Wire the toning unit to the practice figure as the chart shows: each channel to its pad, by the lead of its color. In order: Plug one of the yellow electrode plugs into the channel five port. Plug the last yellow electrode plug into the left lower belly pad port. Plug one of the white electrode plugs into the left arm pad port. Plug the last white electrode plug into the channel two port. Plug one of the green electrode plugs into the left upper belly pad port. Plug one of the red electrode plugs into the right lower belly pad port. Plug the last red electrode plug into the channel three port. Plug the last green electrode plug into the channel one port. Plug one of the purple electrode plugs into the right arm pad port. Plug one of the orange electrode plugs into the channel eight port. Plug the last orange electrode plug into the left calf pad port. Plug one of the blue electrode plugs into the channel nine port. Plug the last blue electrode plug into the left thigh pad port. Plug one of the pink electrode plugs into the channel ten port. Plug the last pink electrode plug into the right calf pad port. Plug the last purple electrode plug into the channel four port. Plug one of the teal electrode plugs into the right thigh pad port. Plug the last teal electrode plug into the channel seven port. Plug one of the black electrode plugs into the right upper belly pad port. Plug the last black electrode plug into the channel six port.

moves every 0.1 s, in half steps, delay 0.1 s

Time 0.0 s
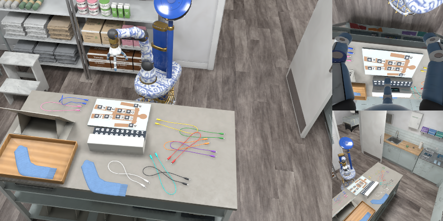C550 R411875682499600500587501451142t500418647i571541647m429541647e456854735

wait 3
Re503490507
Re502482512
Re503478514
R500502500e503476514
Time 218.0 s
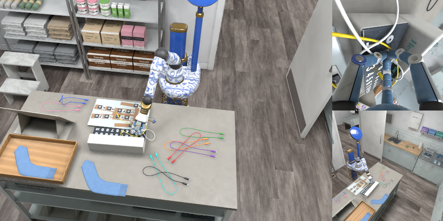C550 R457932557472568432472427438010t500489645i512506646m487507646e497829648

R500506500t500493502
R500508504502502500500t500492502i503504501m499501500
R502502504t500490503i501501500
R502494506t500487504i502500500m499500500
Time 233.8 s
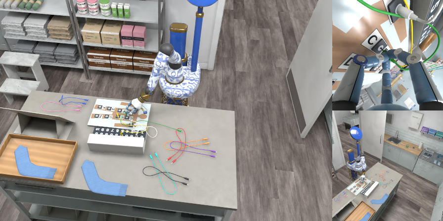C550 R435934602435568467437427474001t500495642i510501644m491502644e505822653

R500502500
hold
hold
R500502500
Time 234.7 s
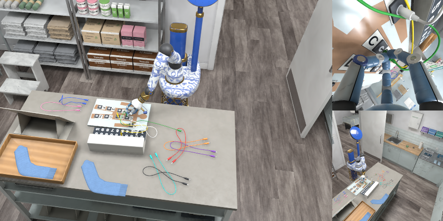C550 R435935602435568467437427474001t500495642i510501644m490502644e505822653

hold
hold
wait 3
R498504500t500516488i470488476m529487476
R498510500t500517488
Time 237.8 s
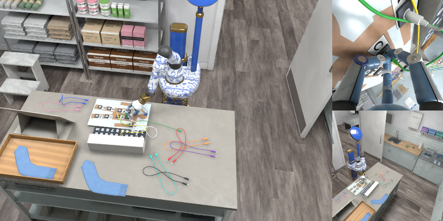C550 R436939602434567466437426476000t500498640i511500645m491504644e502825650

R502504500502500498500t500486505i505507502m494506503
R502500500t500487505i506508503m492507504
R502494502i505508502m493506503
R506486503t500487505i503505501m495503501
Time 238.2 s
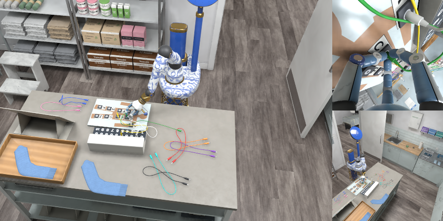C550 R436938602435568466437427475014t500489643i515507647m485509647e503824651

R511480507i501502500m499500499
R519470510t500490503i501500500m499500499
R529460514t500497500
R530442504494498500500t500502499m500499500
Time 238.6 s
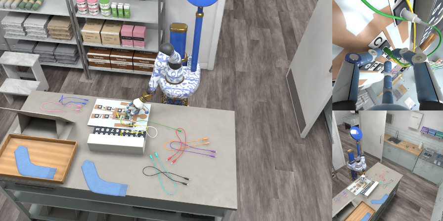C550 R439933604435568466437427475027t500476648i517510647m482511647e508819656

R527424486486494503500t500504499
R537424461490478505500t500504499
R557434435500456506500
R568456426513440509500
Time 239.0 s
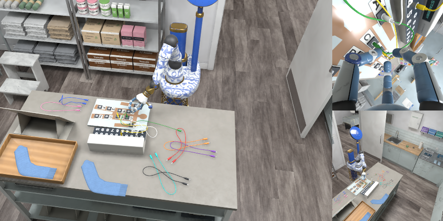C550 R448917598439564454442424471024t500479647i517510647m483510647e514812669

R568480426523432512500
R562496429527432516500
R561504433530432520500
R559504437530432522500
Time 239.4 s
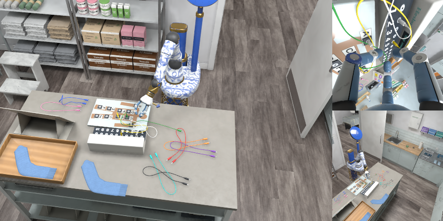C550 R463913582458568440474428436024t500480647i517510647m483510647e515812668

R555506439528432524500
R552506444528434526500
R552506446528434528500
R552506446527436530500
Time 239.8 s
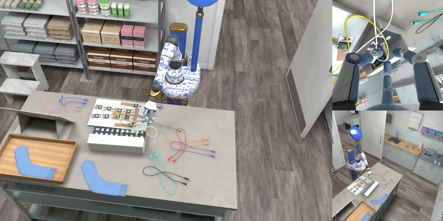C550 R476915569475576440525445420024t500480647i517510647m483510647e514815662

R548506448525438534500
R548506448525438536500
R548506448525438536500
R548506448523440538500
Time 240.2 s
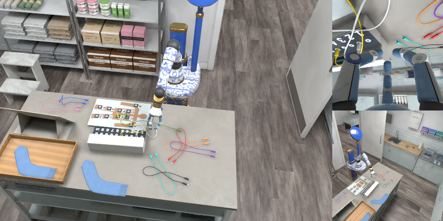C550 R486916557481582446572474436024t500480647i517510647m483510647e517820654

R550506448523440540500
R552506450524442542500
R552508448522444542500
R554510445522446544500e544542454
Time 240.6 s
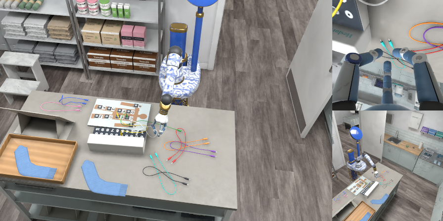C550 R497918546478586453596511474024t500480647i517510647m483510647e522827644

R554514445522446548500
R556518443520448551500
R557524441520450553500
R560536443519452555500
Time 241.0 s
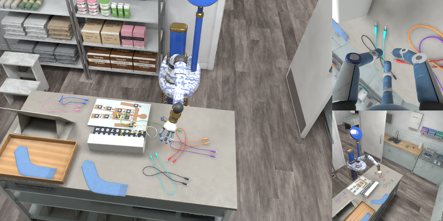C550 R509921533464583457587547518024t500480647i517510647m483510647e533840633

R560546443517456555500
R552548450512468543500
R539546461506482526500
R522532478501492512500
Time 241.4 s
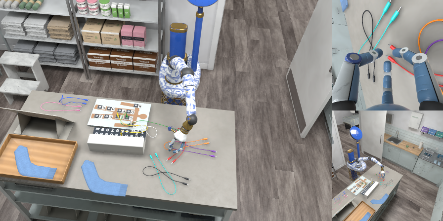C550 R521930521449573455556568546024t500480647i517510647m483510647e543859624

hold
R500502500
hold
hold
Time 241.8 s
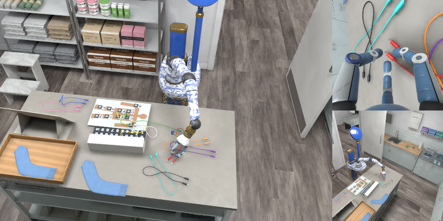C550 R522933519447571454553570548024t500480647i517510647m483510647e544862624

R484518495500498498500
R461544491500494498500
R461554491500494500500
R480548496
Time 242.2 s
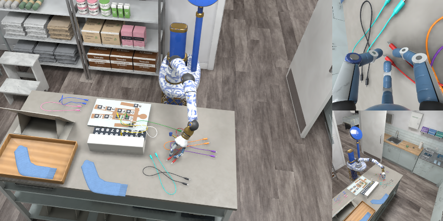C550 R517940518449572452552570549024t500480647i517510647m483510647e542865622

R494534499
R498530500m499503501
R498522500m498504501
Ri502506502m497507502
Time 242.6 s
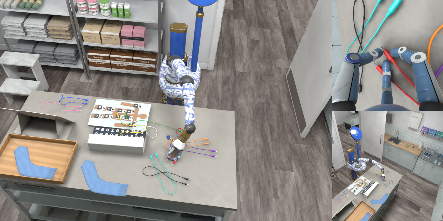C550 R516945518449571451552570549019t500480646i516503645m485504645e542867621

Ri503507503m496508503
Ri504508503m496509503
Ri504509503m495510504
Rt500501500i502510503m497511504
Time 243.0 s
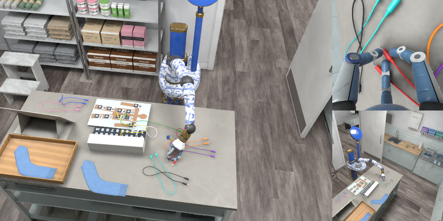C550 R516945518449571451552570549018t500480646i516503644m484503644e542867621

R496518498t500505500i497505503m502505503
R496520498i497505502m502504502
R496522498t500505500i496504502m503504502
R496522498i496505502m504505502
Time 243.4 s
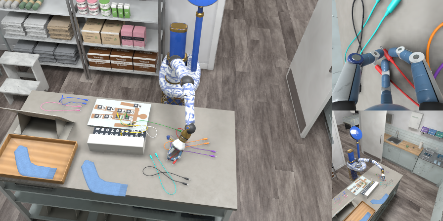C550 R516946518449571451552570549012t500484647i513501644m487501644e542868621

Rt500499500i500508502m503505502
R496522498t500503499i497506501m502506501
Rt500507497i493504498m505504498
R494522498
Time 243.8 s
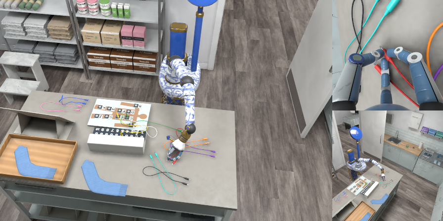C550 R516946518449571451551571549011t500484647i513499644m488499644e542868621

Rm505504499
R496522500
hold
hold
R496512500
